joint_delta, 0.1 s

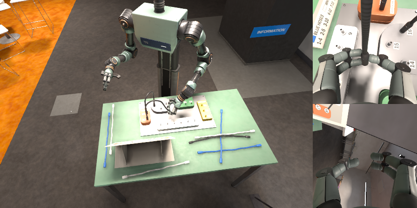R joints -14 11 128 51 -30 -59, 532 -162 421, 90 44 -1, -17 36 92, 23, tips 0 -20 129, 12 19 131, -12 20 131. L joints -35 15 113 44 -51 29, 320 189 86, 43 -45 -78, -77 -63 -7, 10, tips 0 14 129, 12 -13 130, -12 -13 130. Torso joints 887. Base. Camera 1054 489 1188, -54 -30 -78, -44 90 -4

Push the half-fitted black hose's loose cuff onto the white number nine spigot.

R500500500501501499500t500500500i500500500m500500500 L571520409677512369490t500487493i500514492m500513493 B500500500
